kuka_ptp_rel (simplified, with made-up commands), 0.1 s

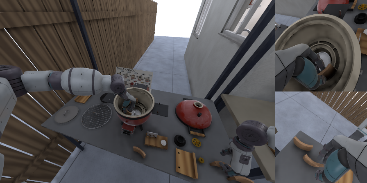R joints -50 110 37 122 92 -69 -134, 449 -403 111, 33 0 -94, -94 1 -33, 32, tips 21 32 153, 34 84 155, 9 84 154. L joints 103 60 -101 118 73 -63 29, 566 221 171, -34 18 -92, -77 51 38, 9, tips 22 -43 153, 34 -72 155, 9 -71 155. Torso joints 500. Base. Head 16 41. Camera 183 24 735, 72 21 -66, 28 -96 0

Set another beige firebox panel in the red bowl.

R: PTP_REL {A1 0.04, A2 -0.01, A3 -0.01, A4 0.10, A5 -0.04, A6 -0.03, A7 0.10}
R: GRIP(31.3)
L: PTP_REL {A1 -0.21, A2 0.02, A3 -0.04, A4 -0.06, A5 -0.20, A6 0.18, A7 -0.01}
L: GRIP(0.0)
